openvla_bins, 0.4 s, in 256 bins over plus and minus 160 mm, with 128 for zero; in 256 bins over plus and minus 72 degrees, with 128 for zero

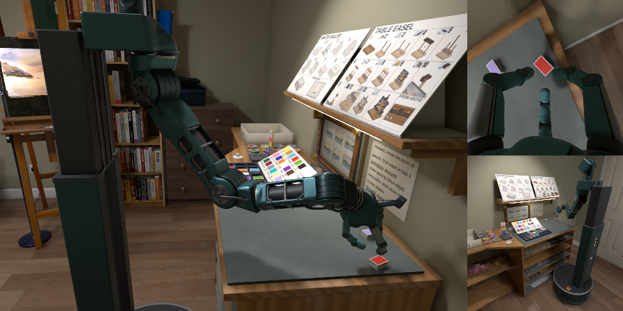R 364 230 767, 43 83 35, -69 55 -46, 39, tips 0 -30 152, 24 14 152, -23 13 153. Base. Camera 1361, 3 -95 -32

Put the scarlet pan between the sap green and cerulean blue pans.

135 135 129 148 138 142 68 128 128 128 128 128 128 128 128 128 128 128 128
